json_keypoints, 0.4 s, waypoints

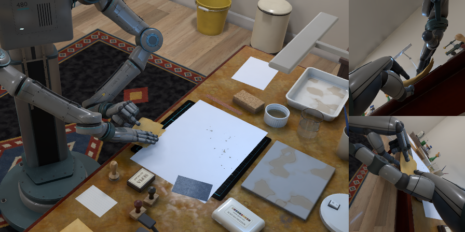R 549 194 -25, 18 18 -97, -15 98 16, 93, tips 123 8 34, 27 141 91, 4 150 97, -17 141 93, -39 120 81. L 458 250 9, 82 48 -31, -26 -18 -95, 5, tips 15 -30 122, 16 -63 122, 6 -36 86, -9 -32 79, -18 -32 70. Camera 1628 -213 1104, -68 36 -64, 41 91 7
{"right": {"points": [527.8, 172.0, 91.3, 557.8, 138.8, -33.6, 540.3, 249.1, -15.8], "thumb": [122.6, 7.6, 34.0], "index": [27.1, 141.3, 90.9], "middle": [4.4, 149.9, 96.7], "ring": [-17.2, 141.4, 93.0], "little": [-39.4, 120.3, 81.2]}, "left": {"points": [359.2, 192.0, 46.6, 454.2, 247.3, -3.0, 460.8, 251.7, 20.7], "thumb": [15.1, -29.9, 121.9], "index": [15.9, -63.4, 122.4], "middle": [5.8, -36.3, 86.4], "ring": [-9.1, -31.7, 79.0], "little": [-17.9, -32.2, 70.2]}}

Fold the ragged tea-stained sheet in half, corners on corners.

{"right": {"points": [528.0, 172.6, 90.7, 558.0, 138.7, -34.0, 540.7, 249.2, -16.9], "thumb": [122.5, 7.1, 33.8], "index": [26.9, 140.5, 92.1], "middle": [4.5, 149.8, 97.2], "ring": [-17.2, 141.2, 92.6], "little": [-40.1, 120.4, 80.6]}, "left": {"points": [359.4, 192.0, 46.5, 455.1, 247.8, -0.7, 460.3, 251.3, 18.2], "thumb": [15.1, -35.4, 121.9], "index": [15.9, -61.4, 122.1], "middle": [5.8, -36.4, 86.5], "ring": [-9.2, -31.5, 78.2], "little": [-17.4, -32.1, 70.4]}}
